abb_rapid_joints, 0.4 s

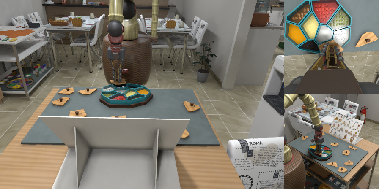R joints 1 7 44 111 1 18 -5, 431 -3 105, 0 0 -100, 6 -100 0, 13. Torso joints 301. Base. Camera 1496 195 599, -87 -4 -48, -7 100 3
MoveAbsJ [0.8,7.0,43.8,110.7,0.6,18.3,-4.7], vmax, fine, tool0;
g_MoveTo 12.8;
Set_torso [300.9];
Set_base [0.0,0.0,0.0];

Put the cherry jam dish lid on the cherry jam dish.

MoveAbsJ [-0.3,7.2,44.7,111.2,1.1,16.6,-0.6], vmax, fine, tool0;
g_MoveTo 0.0;
Set_base [0.2,0.0,0.0];
